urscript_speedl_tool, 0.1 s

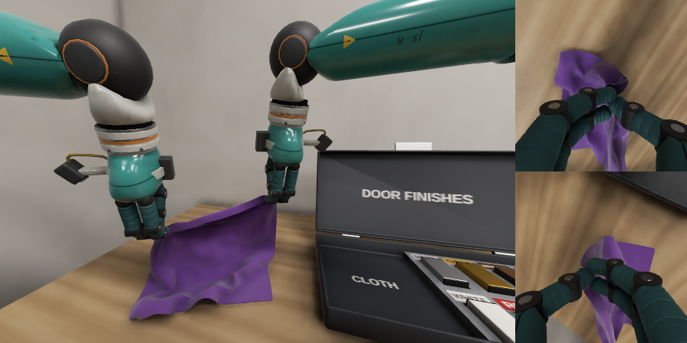R 34 99 328, -8 94 34, 20 35 -91, 0, tips 0 -16 143, 12 -6 144, -12 -4 144. L -168 136 268, -8 94 34, -21 -35 91, 0, tips 0 16 143, 12 6 142, -12 4 144. Base. Camera 266, 0 14 99, 100 0 0

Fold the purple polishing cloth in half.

speedl(in_tool([0.001, -0.099, 0.150, 0.14, 0.00, 0.00]), a=5) # right
rq_move(255) # right
set_thumb([0.000, 0.000, 0.000]) # right
set_index([0.000, 0.000, 0.000]) # right
set_middle([0.000, 0.000, 0.000]) # right
speedl(in_tool([-0.002, 0.104, 0.182, -0.14, -0.02, 0.00]), a=5) # left
rq_move(255) # left
set_thumb([0.000, 0.000, 0.000]) # left
set_index([0.000, 0.000, 0.000]) # left
set_middle([0.000, 0.000, 0.000]) # left
set_base([0.000, 0.000, 0.00])
